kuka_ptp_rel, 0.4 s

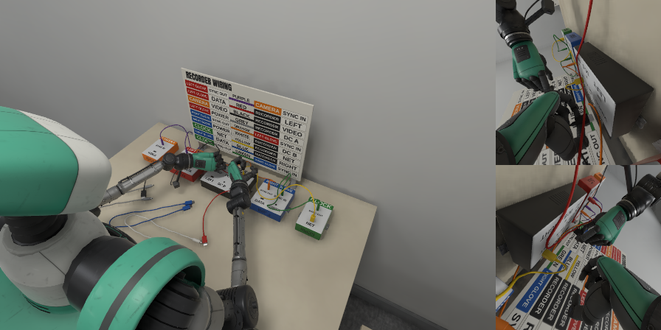R joints 25 12 -36 79 -15 -4 -51, 646 -25 146, 99 -14 -7, 14 99 0, 15, tips 17 26 106, 17 69 108, 6 44 74, -10 40 66, -21 39 59. L joints 26 18 -22 72 84 -29 -138, 655 121 93, 93 -2 -37, 0 100 -4, 7, tips 19 -31 107, 21 -61 109, 6 -45 62, -10 -43 56, -22 -41 50. Torso joints 319. Base. Camera -37 -414 917, 61 36 -70, 49 -87 -1

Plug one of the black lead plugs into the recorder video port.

R: GRIP(15.3)
L: PTP_REL {A1 -0.24, A2 -1.27, A3 1.37, A4 -2.33, A5 3.75, A6 -0.75, A7 -4.98}
L: GRIP(0.0)
L: SET_thumb({thumb_x -2.7, thumb_y 0.2, thumb_z 0.2})
